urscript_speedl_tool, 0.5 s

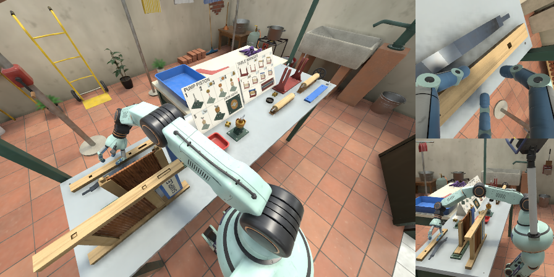R -502 647 372, -48 77 -43, -86 -33 39, 54, tips 0 -35 147, 31 18 146, -30 17 146. Base. Head -41 52. Camera 1520, 0 79 62, 100 0 0

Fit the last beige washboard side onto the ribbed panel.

speedl(in_tool([-0.027, -0.014, 0.039, 0.02, -0.01, 0.01]), a=5)
rq_move(169)
set_thumb([0.000, 0.002, 0.000])
set_index([-0.009, -0.004, 0.000])
set_middle([0.008, -0.004, 0.000])
set_base([0.000, 0.000, 0.000])
set_head([0.00, 0.00])
